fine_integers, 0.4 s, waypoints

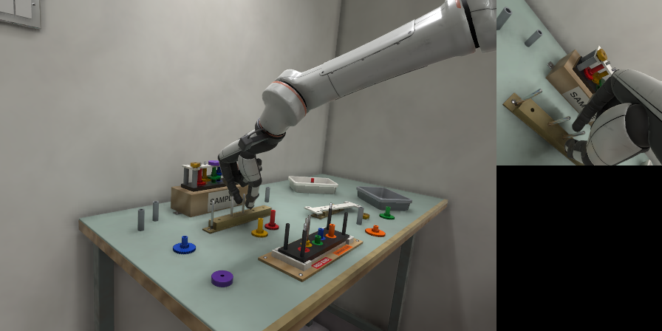R 626 403 859, 24 -20 -95, 78 62 7, 4, tips 22 48 176, 22 85 178, 9 62 105, -14 57 94, -30 56 85. Base. Camera -83 515 1065, 97 -16 -17, -15 -99 7
62602,40314,85901,12452,25449,-1026,421,2151,4793,17626,2241,8518,17806,907,6169,10549,-1396,5702,9406,-3004,5575,8473,0,0,0

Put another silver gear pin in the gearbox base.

62635,40504,86080,12444,25445,-1018,40,2151,5193,17626,2241,8119,17806,897,6090,10627,-1413,5705,9415,-3007,5582,8468,13,-2,-1
